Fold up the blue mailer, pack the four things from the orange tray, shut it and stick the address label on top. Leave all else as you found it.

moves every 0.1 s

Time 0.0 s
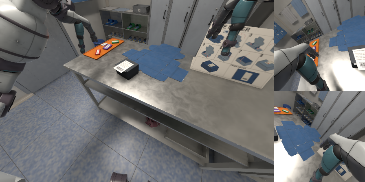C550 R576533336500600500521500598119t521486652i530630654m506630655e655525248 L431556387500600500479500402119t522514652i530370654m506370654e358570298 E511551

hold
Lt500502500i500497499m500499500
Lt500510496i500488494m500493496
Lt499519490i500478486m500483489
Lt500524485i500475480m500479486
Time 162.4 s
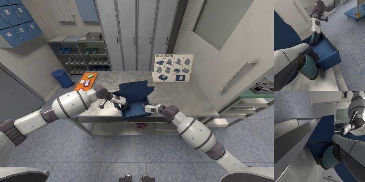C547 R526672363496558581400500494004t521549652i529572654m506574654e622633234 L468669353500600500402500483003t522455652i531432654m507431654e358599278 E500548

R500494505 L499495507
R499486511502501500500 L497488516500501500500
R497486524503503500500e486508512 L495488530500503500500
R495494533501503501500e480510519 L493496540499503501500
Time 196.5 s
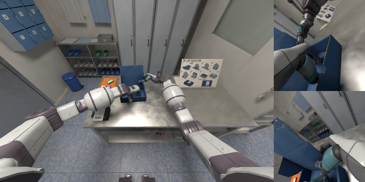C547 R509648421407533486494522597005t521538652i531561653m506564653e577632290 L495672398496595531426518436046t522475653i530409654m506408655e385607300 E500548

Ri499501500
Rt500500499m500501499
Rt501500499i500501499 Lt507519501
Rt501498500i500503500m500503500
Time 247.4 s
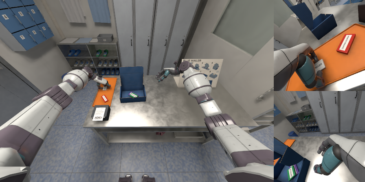C547 R554639416430568477494526596047t521524653i530591655m506591654e607616292 L414678425500600507400500494021t524471633i525413634m508446591e396589319 E500548

L498500500t501494499i501506499m501500496
L499496500m501500496
L499490500m500500496
L500483500i500506498m500500496
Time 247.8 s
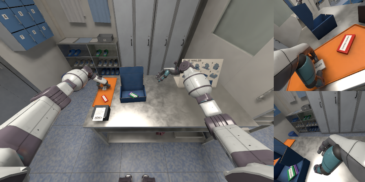C547 R554639415431568477494526596047t521524653i530591655m506591654e607616291 L414676424500600507400500494019t524470633i526414635m509446586e394589318 E500548

L500476500
L500470500t500494498i501506498m500500496
L500475500
Lm500500496
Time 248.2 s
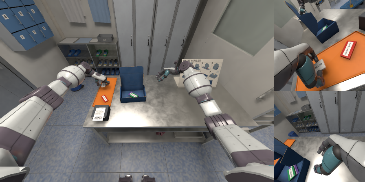C547 R555639416430568477494526596047t521524653i530591655m506591654e607616292 L414665425499600507400500494019t524470633i525414635m509446582e387586316 E500548

L500500499
Lm500499498
hold
L503489495500498500500e484496491
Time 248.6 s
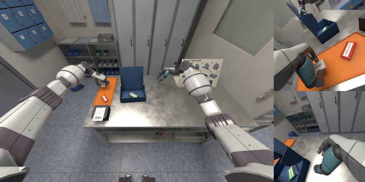C547 R554639416430568477494526596047t521524653i530591655m506591654e607616291 L414665424500600507400500494019t524470633i525414635m509445579e386586315 E500548

L508474485500495500500e463493477
L511462478500493500500
L516466468500492499500
L523477459500490499500
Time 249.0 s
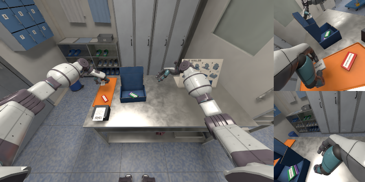C547 R555639416430568477494526596047t521524653i530591655m506591654e607616292 L418652416498600507401499484019t524470633i525414635m509445579e369582305 E500548

L528486451500487499500e456495455
L532491445500486499500e459492455
L534497439500486498500e464491457
L535500438500485498500
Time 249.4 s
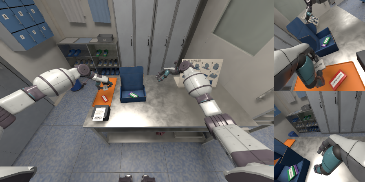C547 R555639416430568477494526596047t521524653i530591655m506591654e607616291 L431649393496600507407499464019t524470633i525414635m509445579e352579286 E500548

L539500443500485498500
L549499453500486498500
L559501469499488499500
L567501490499490499500
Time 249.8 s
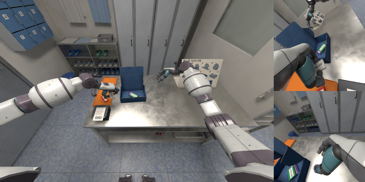C547 R555639416431568477494526596047t521524653i530591655m506591654e608616292 L450649373496600506416500445019t524470633i525414635m509445579e348580280 E500548

L568500507499492499500
L566501520500494499500e542524541
L562501530501495500500e547520543
L556502539e551516543
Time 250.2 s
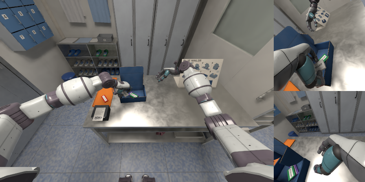C547 R554639415431568477494526596047t521524653i530591655m506591654e607616291 L478649379496600505422500437019t524470633i525414635m509445579e365590295 E500548

L546509541e549513537
L531523537
L516536526
L505543514501500499500
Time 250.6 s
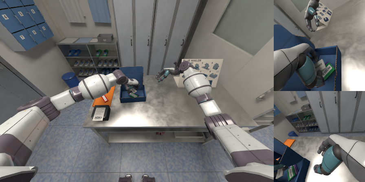C547 R554640416431568477494527596047t521524653i530591655m506591654e607616291 L493658394495600504423499437019t524470633i525414635m509445579e383596307 E500548

L499542504
L497535500
L498523500
L499511500
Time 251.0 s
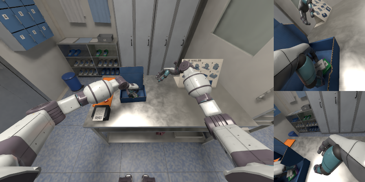C547 R555639416431568477494526596047t521524653i530591655m506591654e607616292 L493672395496600505423500437019t524470633i525414635m509445579e387603305 E500548

hold
hold
hold
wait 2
L499500500
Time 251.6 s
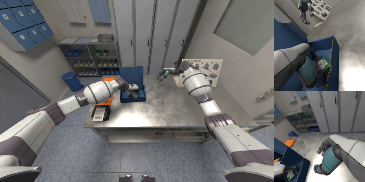C547 R555640416431568477494526596047t521524653i530591655m506591654e607616292 L493673395496600505423500437019t524470633i525414635m509445579e387603305 E500548

hold
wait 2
L500501500t501497499i501504499
L500502500t500499500i500501500
Lt500501500i500499500
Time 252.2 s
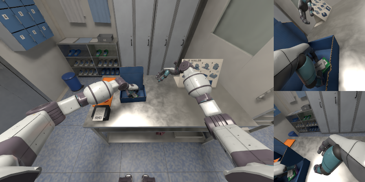C547 R555640416431568477494526596047t521524653i530591655m506591654e607616292 L493673395496600505423500437020t524470633i526414635m509445579e387603305 E500548

hold
Lt500501500i500499500
L500498500t500502500i500499500
L500481500t500505500i499496500e495490505
L500461499t500507501i499493501m500501506
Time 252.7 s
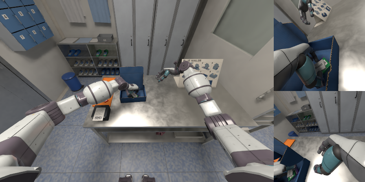C547 R554640415430568477494527596047t521524653i530591655m506591654e607616291 L493670394496600505423500437024t524473633i525412635m509445579e386602305 E500548

L501447494t500504501i499495501m500502509
L499449485m500501510
L485463473m500499508
L469479463m500499505
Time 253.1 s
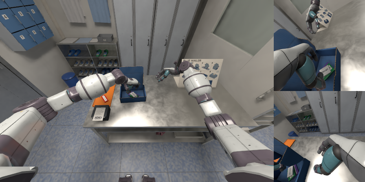C547 R554640416430568477494526596047t521524653i530591655m506591654e607616291 L490650388496600506423501437030t524477634i524407636m509446590e377594304 E500548

L455490461e454485467
L448495465e453481463
L443498473m500500501e456479462
L441500480498501500500e460477462
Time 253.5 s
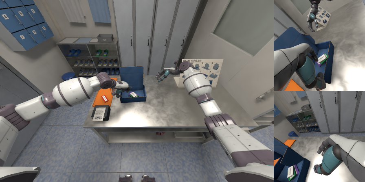C547 R555639416430568477494526596047t521524653i530591655m506591654e607616292 L470647374496600506423501437030t524477634i524407636m509446592e358587289 E500548

L438502488e464476464
L437501495498501499500
L438504506497502499500
L441505518497503499500
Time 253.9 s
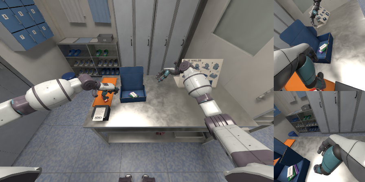C547 R555639416430568477494526596047t521524653i530591655m506591654e607616292 L444648372497600504421500438030t524477634i524407636m509446593e345578276 E500548

L447512529497503498500
L454522534497503498500
L466538529498502499500
L477546520499501500500
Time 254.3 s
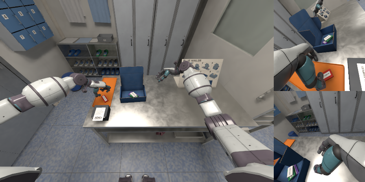C547 R554639415431568477494526596047t521524653i530591655m506591654e607616291 L425657385500600500419500442030t524477634i524407636m509446593e346579277 E500548

L488534509
hold
hold
hold
